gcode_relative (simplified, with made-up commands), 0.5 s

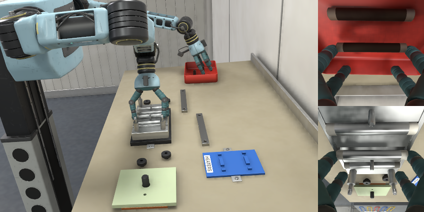R 350 -75 69, 0 -41 -91, 100 0 0, 96, tips 19 -54 131, 19 58 131, -19 48 132, -19 -47 132. L 585 430 44, 41 -3 -91, 6 100 0, 95, tips 18 56 130, 19 -55 130, -19 -41 132, -19 41 132. Base. Camera 459 -1001 530, -7 90 -42, 99 4 -9

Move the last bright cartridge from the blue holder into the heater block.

T1 G91 G1 X-0.2 Y-0.1 Z6.5 A0.0 B0.0 C0.0 S111.7
T1 M100 (thumb) 0.0 -13.7 -0.8
T1 M100 (index) -1.0 17.6 -1.9
T1 M100 (middle) 0.0 11.4 -0.6
T1 M100 (ring) 0.0 -12.6 -0.6
T2 G91 G1 X0.5 Y-0.2 Z-7.8 A0.0 B0.0 C0.0 S99.4
T2 M100 (thumb) 0.0 10.9 -1.3
T2 M100 (index) -1.0 -16.1 -1.8
T2 M100 (middle) 0.0 -3.2 0.0
T2 M100 (ring) 0.0 3.2 0.0
